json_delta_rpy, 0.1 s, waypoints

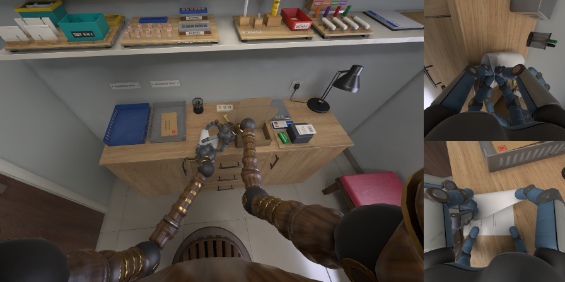R 736 -57 873, 22 71 -67, 53 -67 -52, 124, tips 0 -72 179, 72 0 179, 1 71 179, -72 -1 179. L 680 -13 848, 80 -2 -60, 42 72 55, 5, tips 0 13 178, 13 -1 179, 1 -12 178, -12 1 178. Base. Head -5 55. Camera 107 -7 1755, 57 -5 -82, -9 -100 0

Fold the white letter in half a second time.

{"right": {"position": {"x": -0.3, "y": 0.3, "z": -2.6}, "rotation": {"roll": -0.5, "pitch": 0.4, "yaw": 0.1}, "grip": 0.64, "thumb": {"thumb_x": 0.0, "thumb_y": 0.1, "thumb_z": 0.0}, "index": {"index_x": 0.2, "index_y": 0.0, "index_z": 0.0}, "middle": {"middle_x": -1.1, "middle_y": 1.6, "middle_z": 0.3}, "ring": {"ring_x": -0.5, "ring_y": 1.2, "ring_z": 0.2}}, "left": {"position": {"x": -18.4, "y": -25.3, "z": 2.8}, "rotation": {"roll": 0.0, "pitch": -0.2, "yaw": -13.3}, "grip": 0.00, "thumb": {"thumb_x": 0.0, "thumb_y": -2.5, "thumb_z": -1.0}, "index": {"index_x": -4.3, "index_y": 0.6, "index_z": -2.5}, "middle": {"middle_x": -0.2, "middle_y": 2.1, "middle_z": -1.4}, "ring": {"ring_x": 3.4, "ring_y": -1.2, "ring_z": -1.8}}, "base": {"forward": -0.1, "left": 0.6, "turn_left": 0.0}, "head": {"pan": 0.4, "tilt": 0.1}}
